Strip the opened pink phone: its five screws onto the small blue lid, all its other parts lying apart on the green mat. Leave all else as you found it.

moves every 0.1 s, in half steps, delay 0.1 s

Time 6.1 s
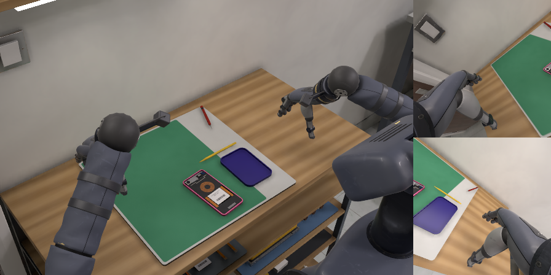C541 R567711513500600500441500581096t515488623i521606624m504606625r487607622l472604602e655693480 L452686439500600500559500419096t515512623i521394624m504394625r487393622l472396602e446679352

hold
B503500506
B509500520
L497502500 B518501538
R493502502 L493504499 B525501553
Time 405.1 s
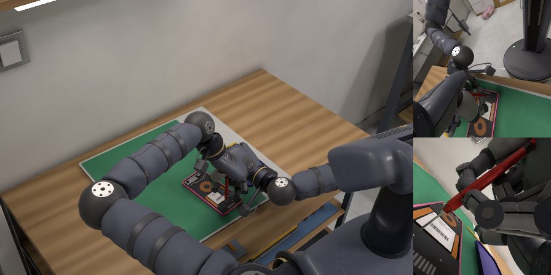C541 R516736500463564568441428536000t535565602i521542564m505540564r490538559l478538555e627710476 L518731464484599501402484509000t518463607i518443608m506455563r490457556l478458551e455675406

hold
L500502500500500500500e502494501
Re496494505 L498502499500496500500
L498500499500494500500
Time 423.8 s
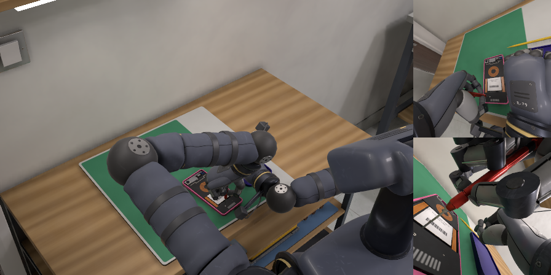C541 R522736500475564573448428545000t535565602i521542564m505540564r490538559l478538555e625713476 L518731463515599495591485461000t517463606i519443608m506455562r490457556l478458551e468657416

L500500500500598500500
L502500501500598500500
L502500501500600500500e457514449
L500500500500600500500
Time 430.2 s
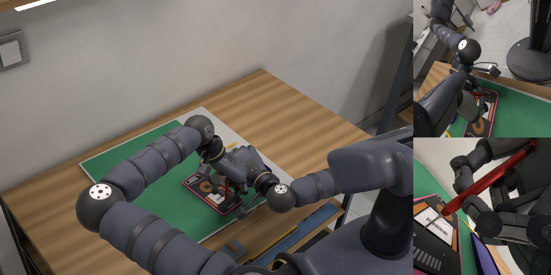C541 R522736500475564573448428545000t535565602i521542564m505540564r490538559l478538555e625713476 L518732464484599501401484501000t518463606i519443608m506455562r490457556l478458551e454675405

L500498500500496500500
hold
L500500500500498500500
hold
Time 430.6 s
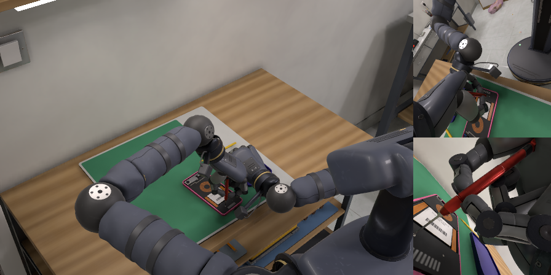C541 R522736500475564573448428545000t535565602i521542564m505540564r490538559l478538555e625713476 L518732464484599500401484498000t518463607i519443608m506455562r490457556l478458551e454675404

L500500500500498500500
hold
hold
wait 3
L500496500500512500500
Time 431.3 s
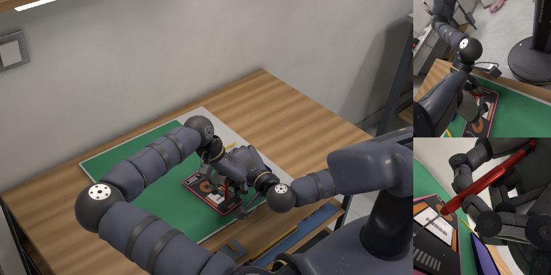C541 R522736500475564573448428545000t535565602i521542564m505540564r490538559l478538555e625713476 L518732464484599500401484497000t518463607i519443608m506455562r490457556l478458551e454675404

L500496500500522500500
L501498498500518500500
hold
L500500500
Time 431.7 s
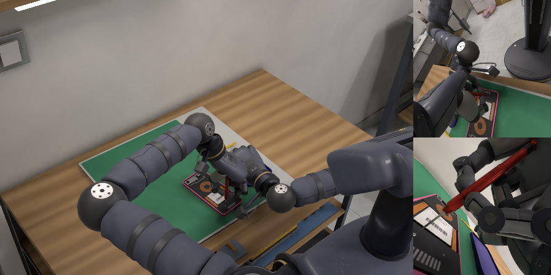C541 R522736500475564573448428545000t535565602i521542564m505540564r490538559l478538555e625713476 L518732464484599502402484508000t518463607i519443608m506455562r490457556l478458551e455675405

L500502500500498500500
L500502500500494500500
L500502500500492500500
L500500500500494500500
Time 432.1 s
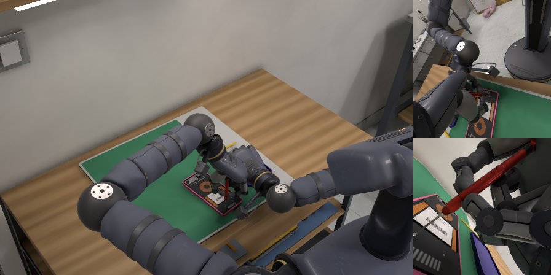C541 R522736500475564573448428545000t535565602i521542564m505540564r490538559l478538555e625713476 L518732464484599502401484506000t518463607i519443608m506455562r490457556l478458551e455675405

L500500500500494500500
hold
L500500500500498500500
L500498500500498500500
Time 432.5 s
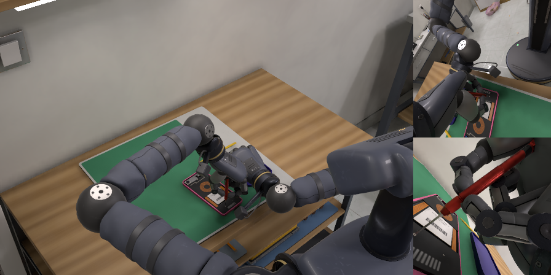C541 R522736500475564573448428545000t535565602i521542564m505540564r490538559l478538555e625713476 L518732464484599501401484502000t518463607i519443608m506455562r490457556l478458551e455675405

hold
hold
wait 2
L500500500500498500500
L498500499500496500500
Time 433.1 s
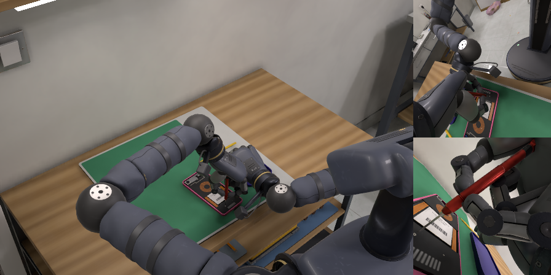C541 R522736500475564573448428545000t535565602i521542564m505540564r490538559l478538555e625713476 L518732464484599501401484501000t518463607i519443608m506455562r490457556l478458551e455675405

L500502497500496500500
L501502498500494500500
L500502500500492500500
L500500500500492500500
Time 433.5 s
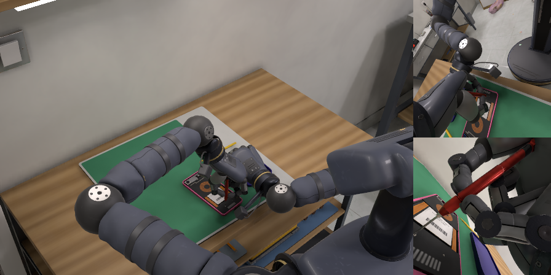C541 R522736500475564573448428545000t535565602i521542564m505540564r490538559l478538555e625713476 L518732464484599500401484497000t518463607i519443608m506455562r490457556l478458551e454675404

L500502500500492500500
L499504502500490500500
L499504502500488500500
L500504500500484500500
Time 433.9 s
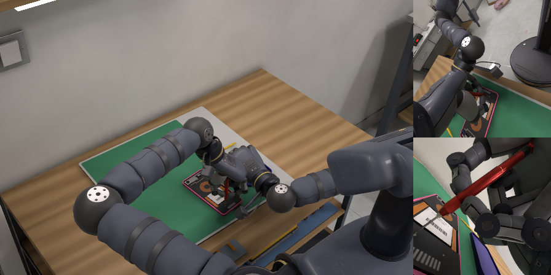C541 R522736500475564573448428545000t535565602i521542564m505540564r490538559l478538555e625713476 L518732464484599499402484490000t518463607i519443608m506455562r490457556l478458551e453675403

L498504499500482500500e495488491
L497504500500480500500
L499504502500476500500
L500504500500474500500
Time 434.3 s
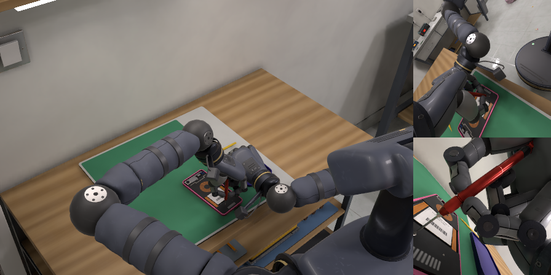C541 R522736500475564573448428545000t535565602i521542564m505540564r490538559l478538555e625713476 L518732464485599497404484476000t518463607i519443608m506455562r490457556l478458551e453673402

L498504499500472500500
L498504499500472500500
L497504500500478500500
L497504500499486502500
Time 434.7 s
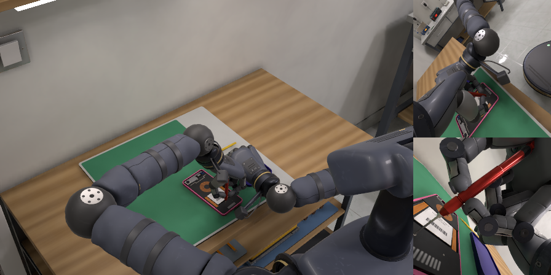C541 R522736500475564573448428545000t535565602i521542564m505540564r490538559l478538555e625713476 L517732464486599494411484458000t518463607i519443608m506455562r490457556l478458551e451672399

L500504500499492502500
L500504500
hold
hold
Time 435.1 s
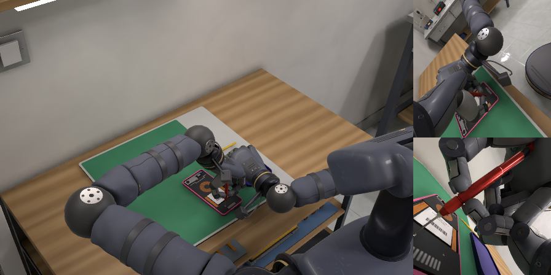C541 R522736500475564573448428545000t535565602i521542564m505540564r490538559l478538555e625713476 L517732464486599493413484453000t518463607i519443608m506455562r490457556l478458551e451671399

hold
L500504500500494500500
L500504500500488500500
L497504500500482500500
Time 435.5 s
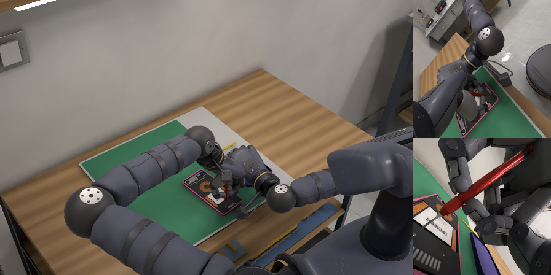C541 R522736500475564573448428545000t535565602i521542564m505540564r490538559l478538555e625713476 L517732464486599492415484450000t518463607i519443607m506455562r490457556l478458551e451671399

L497504500500476500500
L497504500500472500500e498486493
L497504500500472500500
L499504502500472500500
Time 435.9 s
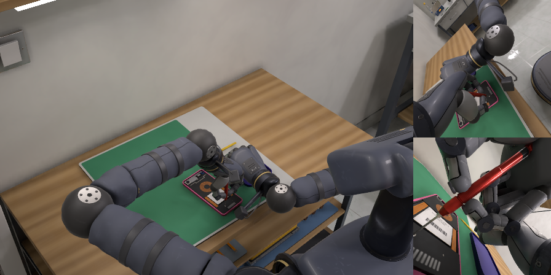C541 R522736500475564573448428545000t535565602i521542564m505540564r490538559l478538555e625713476 L517732464488599490425484436000t518463607i519443608m506455562r490457556l478458551e450669397

L500504500500474500500
L498504499500480500500
L498504499502486501500
hold
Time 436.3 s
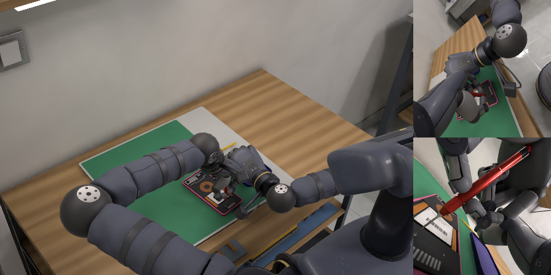C541 R522736500475564573448428545000t535565602i521542564m505540564r490538559l478538555e625713476 L517732464490599488437484424000t518463606i519443607m506455562r490457556l478458551e450668396

L500504500499498502500
hold
hold
L500504500500500500500
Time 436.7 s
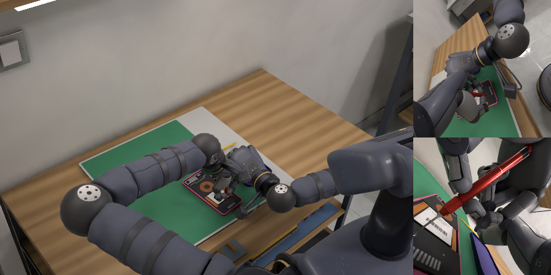C541 R522736500475564573448428545000t535565602i521542564m505540564r490538559l478538555e625713476 L517732464489599488438484423000t518463606i519443607m506455562r490457556l478458551e450667396

hold
hold
hold
L500504500500494500500
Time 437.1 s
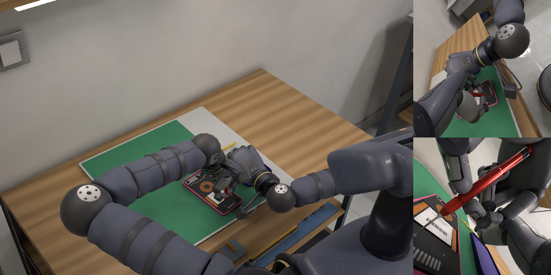C541 R522736500475564573448428545000t535565602i521542564m505540564r490538559l478538555e625713476 L517732464489599488439484423000t518463606i519443607m506455562r490457556l478458551e450667396

L498504499500488500500
L498504499500482500500
L498504499500476500500
L498504499499472502500e505488504
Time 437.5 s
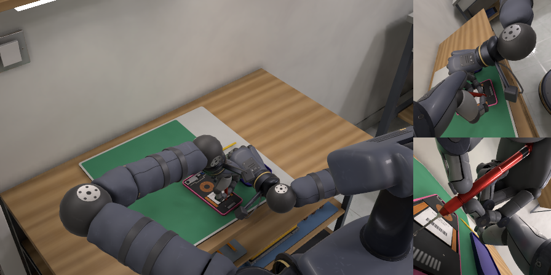C541 R522736500475564573448428545000t535565602i521542564m505540564r490538559l478538555e625713476 L517732464491599487447485417000t518463606i519443608m506455562r490457556l478458551e450667396

L498504499499472502500
L500504500500474500500
L498504499500474500500
L498504499500472500500
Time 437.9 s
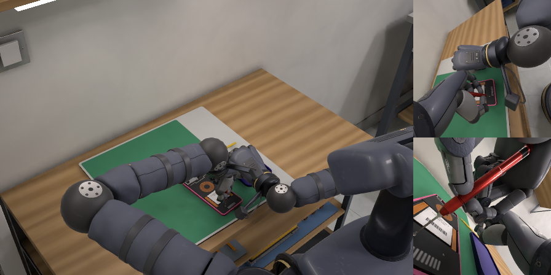C541 R522736500475564573448428545000t535565602i521542564m505540564r490538559l478538555e625713476 L517732463494599486465484408000t518463607i519443607m506455562r490457556l478458551e451665397

L500504500499474502500
L500504500499480502500
L500504500500486500500
hold
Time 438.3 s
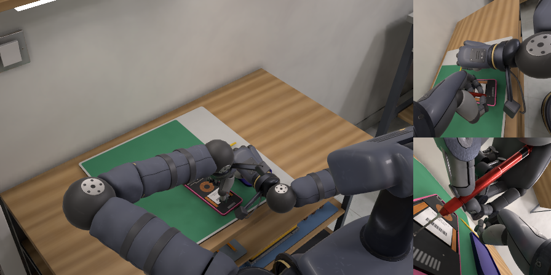C541 R522736500475564573448428545000t535565602i521542564m505540564r490538559l478538555e625713476 L517732463496599485481484403000t518463607i519443607m506455562r490457556l478458551e452664398

hold
hold
L500504500499498502500
L500504500499496502500
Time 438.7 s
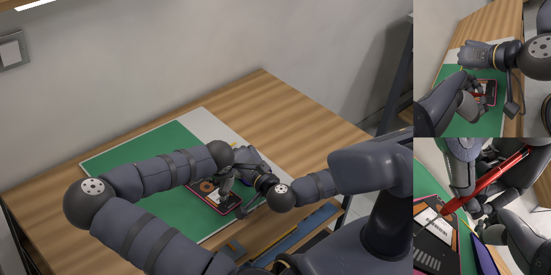C541 R522736500475564573448428545000t535565602i521542564m505540564r490538559l478538555e625713476 L517732463497599485483484403000t518463607i519443607m506455562r490457556l478458551e452664398

L500504500500496500500
L498504499500496500500e502496501
L498504499500496500500e502496501
L500504500500496500500e503498503
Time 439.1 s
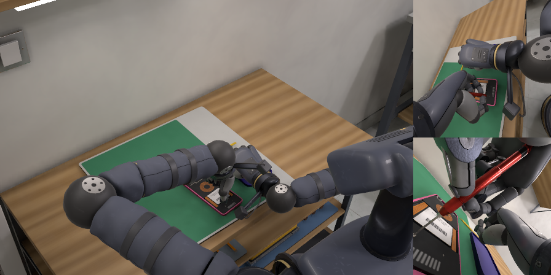C541 R522736500475564573448428545000t535565602i521542564m505540564r490538559l478538555e625713476 L517732463497599484486484402000t518463606i519443608m506455562r490457556l478458551e452664398

hold
hold
hold
hold
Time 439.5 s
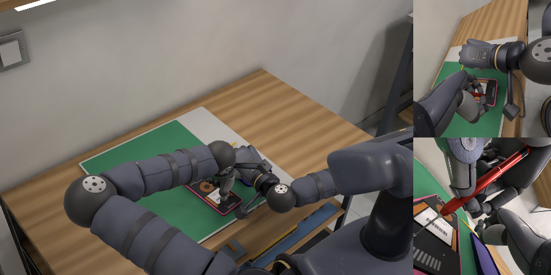C541 R522736500475564573448428545000t535565602i521542564m505540564r490538559l478538555e625713476 L517732463497599485488484402000t518463607i519443608m506455562r490457556l478458551e452663398

hold
L500504500500498500500
L500504500500496500500
L500504500499494502500
Lt500492496i500505498
